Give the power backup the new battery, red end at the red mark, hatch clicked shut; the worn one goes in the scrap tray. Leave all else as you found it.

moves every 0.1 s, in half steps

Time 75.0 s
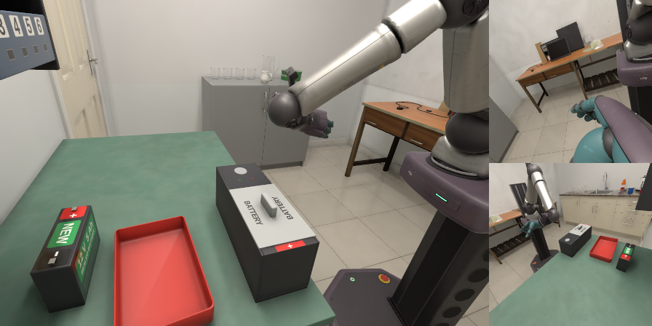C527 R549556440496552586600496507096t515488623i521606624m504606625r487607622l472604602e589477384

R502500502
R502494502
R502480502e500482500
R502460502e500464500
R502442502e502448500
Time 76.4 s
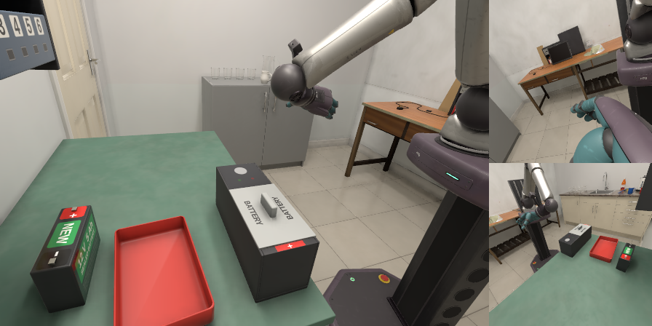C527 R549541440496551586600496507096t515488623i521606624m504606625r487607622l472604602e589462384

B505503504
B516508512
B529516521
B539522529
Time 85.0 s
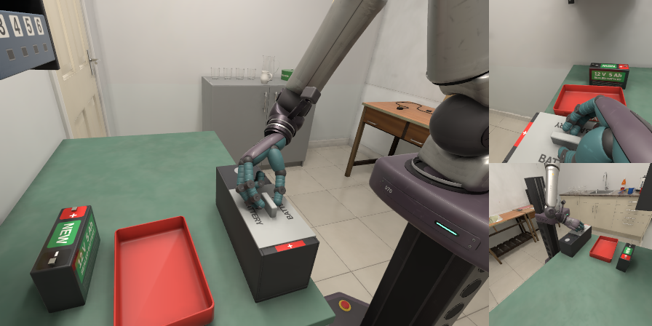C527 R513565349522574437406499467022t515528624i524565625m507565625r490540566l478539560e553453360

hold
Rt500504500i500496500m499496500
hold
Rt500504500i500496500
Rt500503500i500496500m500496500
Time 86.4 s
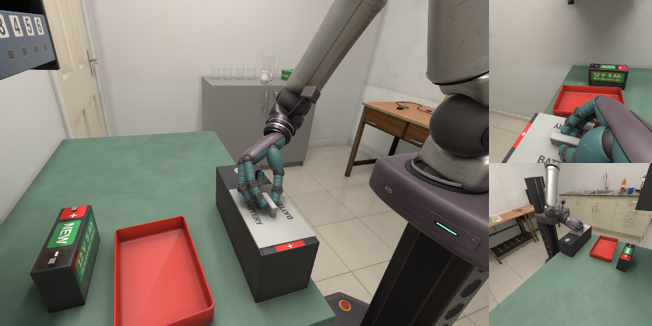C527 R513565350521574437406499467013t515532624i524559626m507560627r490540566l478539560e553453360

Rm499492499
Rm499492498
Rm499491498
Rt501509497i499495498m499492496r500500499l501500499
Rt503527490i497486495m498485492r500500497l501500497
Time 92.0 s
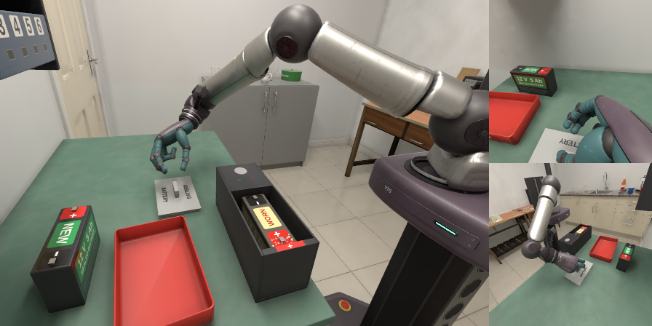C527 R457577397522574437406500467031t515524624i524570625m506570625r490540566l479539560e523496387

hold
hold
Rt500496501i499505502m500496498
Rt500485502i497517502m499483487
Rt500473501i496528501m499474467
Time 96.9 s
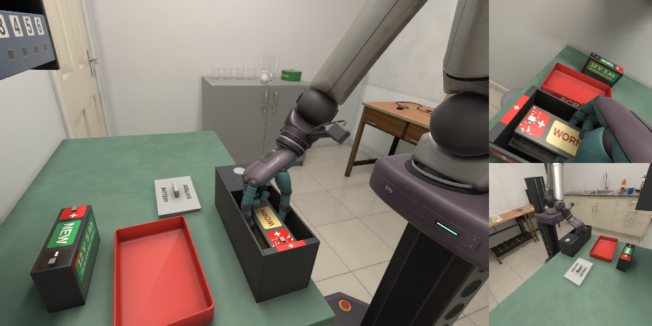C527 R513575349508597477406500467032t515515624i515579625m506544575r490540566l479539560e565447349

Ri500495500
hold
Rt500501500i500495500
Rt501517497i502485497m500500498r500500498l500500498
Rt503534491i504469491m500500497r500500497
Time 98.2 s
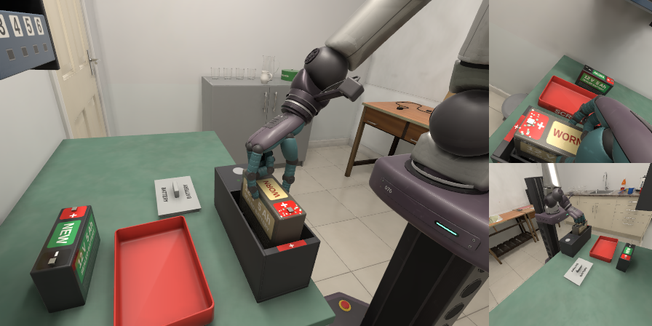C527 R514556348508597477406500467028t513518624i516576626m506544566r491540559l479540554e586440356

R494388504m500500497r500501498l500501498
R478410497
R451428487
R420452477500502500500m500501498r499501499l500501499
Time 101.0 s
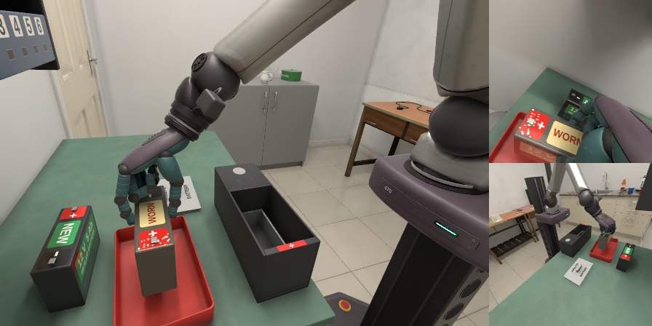C527 R465562333507597477405500470028t513518624i516576626m506545562r490542556l478542551e553455342

R500558502
R502562504
R502546502
R502532504
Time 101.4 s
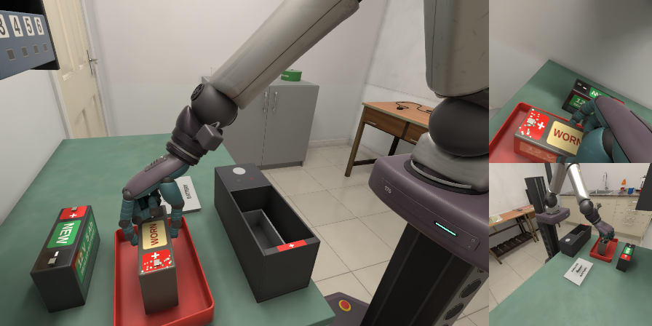C527 R465574333507597477405500470028t513518624i516576626m506545562r490542556l478542551e547460342

hold
R502500502
hold
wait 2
R504502500t503524494i502476494
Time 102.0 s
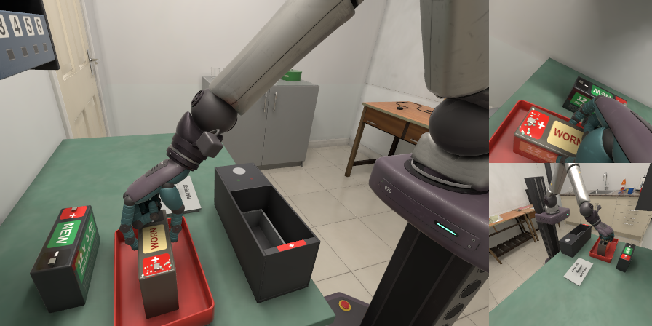C527 R465576333507597477405500470028t513518624i516577626m506545562r490542556l478542551e545461343

R504500500t500499500i500499500
Rt500498500i500502500
R504494502t500496500i500504500
R502478502t501488500i500509500m500499503r500499502l500499501
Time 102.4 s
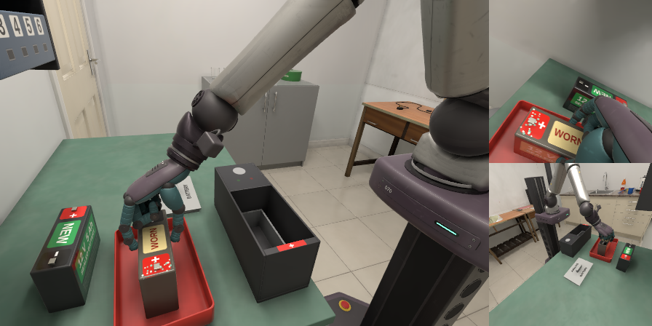C527 R465575332507597477405500470033t513514624i515581626m506545563r490542556l478542551e545461343

R500460502t502489500i500512500m500499507r500497503l500498504
R486448503t502494500i500506500m500499509r500499506l500499503
R468448506498500500500t502500500i500499500r500499504l501499505
R437456510496500498500t501502500m500500505r500500503
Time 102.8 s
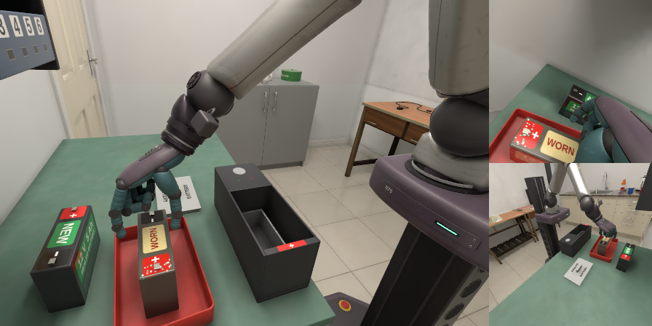C527 R462568333507597477405500470044t515506624i515587626m506544572r490540562l478540556e548459342

R407468514494498498500t500502500r500500502l501499504
R385480516494498498500m500500502r500500502
R377490518494498498500t500501500r500500502
R379498516494500498500r500500502l500500501
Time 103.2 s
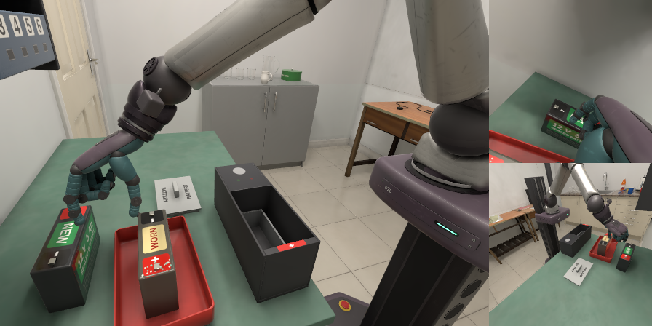C527 R444565335509596474405500469042t515508624i515586626m506543574r490540564l479539559e539467342

R383504518494500498500r500500502
R403510514494500500500
R425512511
R456508507
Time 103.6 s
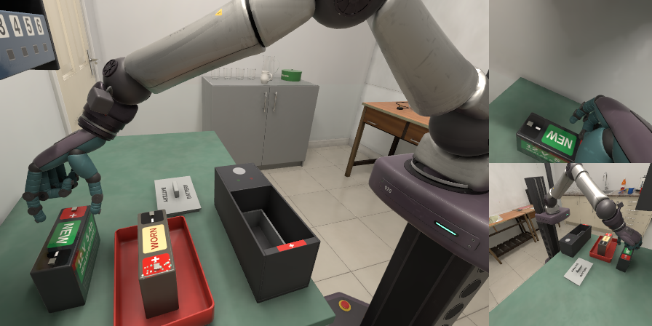C527 R428567337510595471405500469042t515508624i515586626m506543574r490540566l479539559e528481344

hold
hold
R500498500
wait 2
R503512490
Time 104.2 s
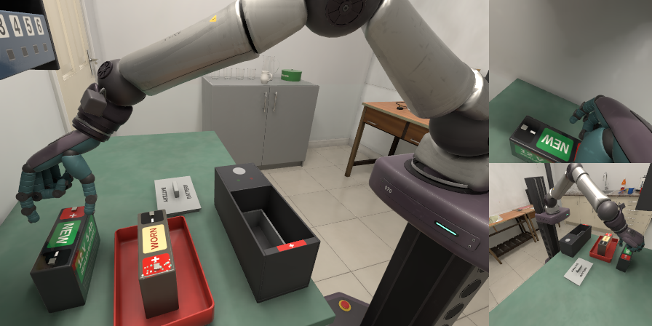C527 R427567337509595471405500469042t515508624i515586626m506543574r490540566l479539559e526484345

R507528482500500498500
R509542479
R505544486
R504538494
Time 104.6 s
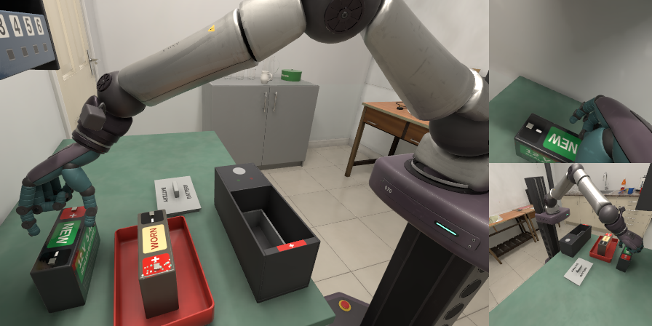C527 R427572334510595471405500469042t515508624i515586626m506543574r490540566l479539559e525486344

R504530498e491514509
Re495506510
R502508502
hold
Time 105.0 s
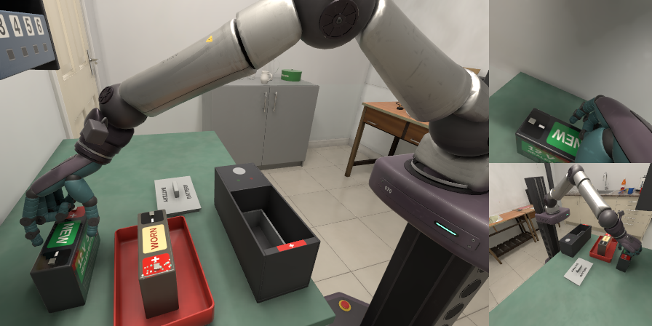C527 R427576334510595471405500469042t515508624i515586626m506543574r490540566l479539559e524487345

hold
hold
Rt500505500i500497500
hold
Ri500497500
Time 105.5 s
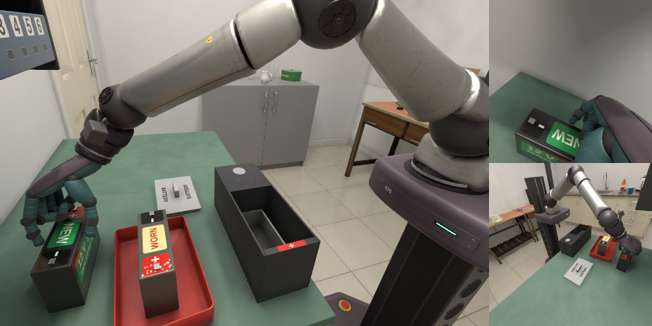C527 R427576334510595471405500469037t515511624i515584626m506543574r490540566l479539559e524487345

Rt500504500i500496500
hold
Rt500503500i499496499
Rt500498500i499495500
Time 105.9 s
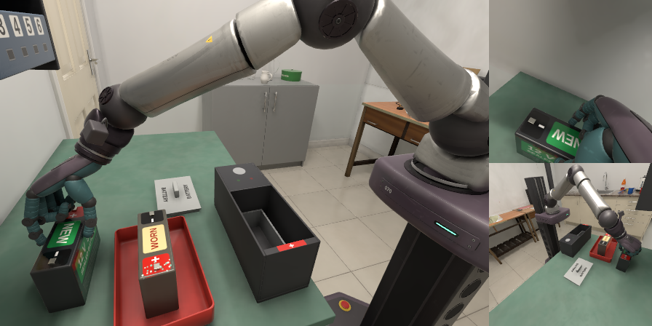C527 R427576334510595471405500469033t515514624i515580626m506543574r490540566l479539559e524487345

Rt500498500i500495500
Ri500495500
Rt500508500i501492499
Rt502526495i503476494m500500498r500501498l500500498
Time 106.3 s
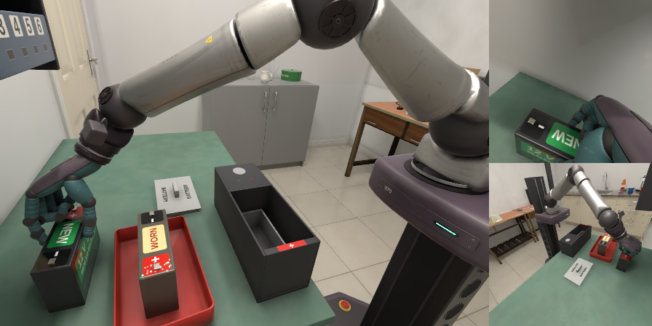C527 R427576334510595471405500469031t515514625i515576625m506543574r490540566l479539559e524487345

Rt504541488i506462486m500500497r500500497l501500497
R504496502t504544485i506457482m500500497
R504484502t505545484i508456481m500500497r500500497l501501497
R506466504m500500497r500500497
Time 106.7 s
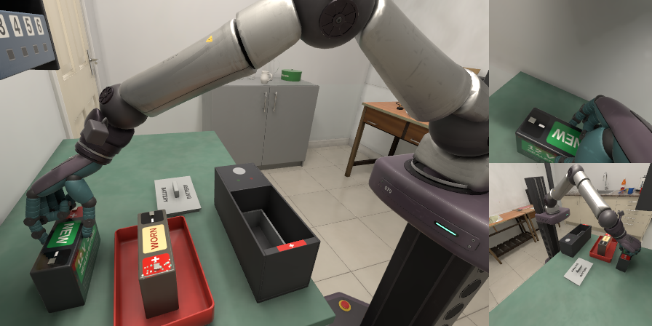C527 R428576334510595471405501469028t515517624i515576625m506544570r490540562l479540556e524487345

R516436503i507455481m500500497l500500498
R528404506498498502500m500500497r500500497l500500498
R547374509498492502500
R563358514498482502500t507545483m500500497r500501497l500501498
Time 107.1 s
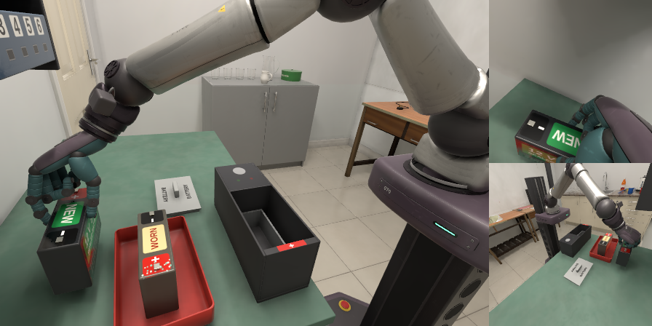C527 R432564335510595471406500467028t513517624i515576625m506544567r490540559l479540553e529479344

R577362515500468500500
R585372516500458500500m500500497l500501498
R593394516500452500500m500501498r499501499
R599416518500450500500
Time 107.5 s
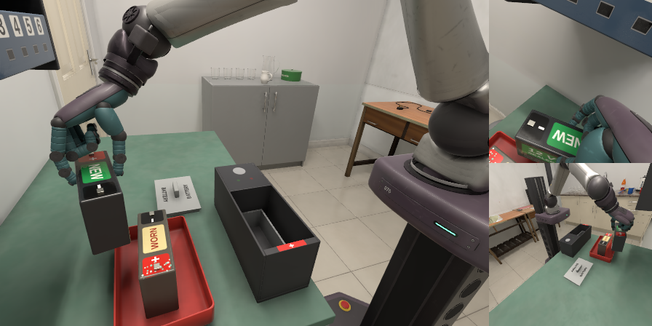C527 R446546337516595474415500447028t512517624i515576625m506544563r490541557l478541551e538467347

R601438517500448500500
R601456517500446500500m500501499r500501499l500501500
R597472516500446498500
R593482514500446498500e518480523
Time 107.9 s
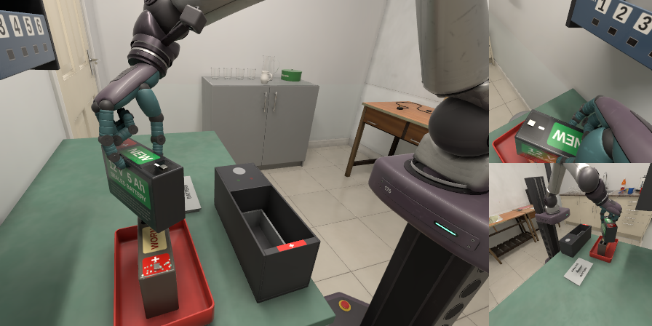C527 R462540340523595480434500425029t512517624i515576625m506545563r490542556l478542551e545460350

R589486514500448498500
R585490514498448500500
R583490513498448500500
R579490511500448500500
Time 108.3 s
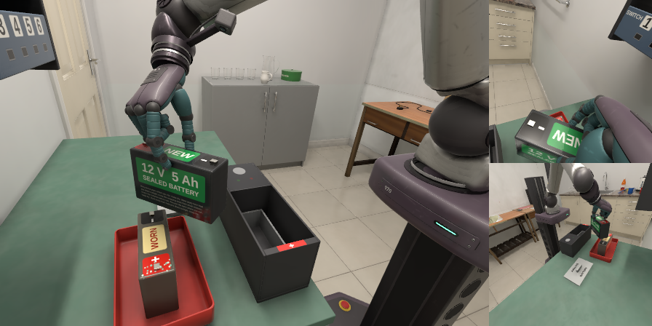C527 R476540342528595487459500409029t512517624i515576625m506545562r490542556l478542551e548457353

R573490509500448500500
R569488510500448500500
R563490508500448498500
R559490508500448498500
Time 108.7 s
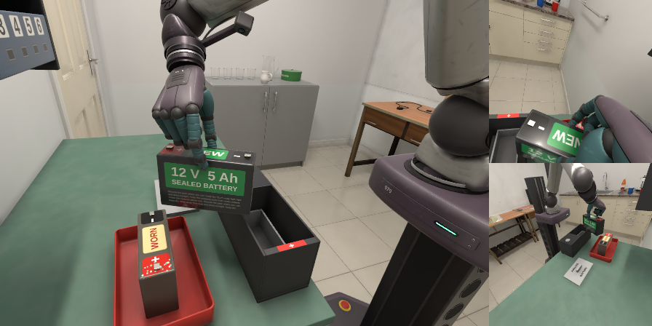C527 R487540344530595496486500401029t512517624i515576625m506545562r490542556l478542551e549456353

R555490506500448498500
R553490507500448500500
R549490507500448500500
R546490505500448500500
